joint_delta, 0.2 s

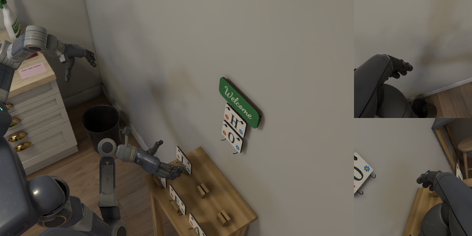R joints 25 30 -58 111 -50 -107 136, 526 -252 231, 91 -20 -36, -21 -98 -1, 96, tips 15 -24 116, 21 117 117, 4 119 118, -12 119 114, -28 115 94. L joints 38 105 -43 98 78 -115 54, 454 159 425, 0 0 -100, -100 0 0, 96, tips 15 12 123, 21 -106 124, 4 -106 125, -13 -107 122, -28 -104 102. Torso joints 518. Base. Camera -23 -852 1428, 44 46 -77, 72 -70 0

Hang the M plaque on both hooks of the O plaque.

R423398528523396504499500t500500500i500501500m500499500r500499500l500500501 L500501500499500500500500 T499 B500500500
